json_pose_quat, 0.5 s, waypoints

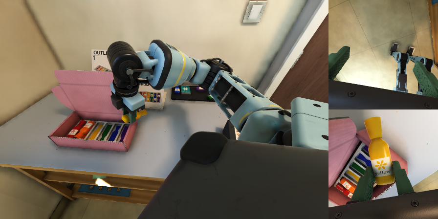R 486 -237 136, 21 -1 -98, -97 10 -21, 32. L 363 339 185, 0 0 -100, 0 -100 0, 110. Base. Head -52 40. Camera 188 -67 434, 48 -60 -64, -78 -62 0
{"right": {"position": [0.486, -0.237, 0.136], "rotation": [0.077, -0.668, 0.736, -0.075], "gripper": 0.032}, "left": {"position": [0.363, 0.339, 0.185], "rotation": [0.000, -1.000, 0.000, 0.000], "gripper": 0.110}, "base": [0.000, 0.000, 0.000], "head": [-0.901, 0.697]}

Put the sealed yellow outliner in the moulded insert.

{"right": {"position": [0.587, -0.141, 0.110], "rotation": [-0.023, -0.830, 0.546, -0.114], "gripper": 0.027}, "left": {"position": [0.363, 0.339, 0.186]}, "head": [-0.900, 0.697]}
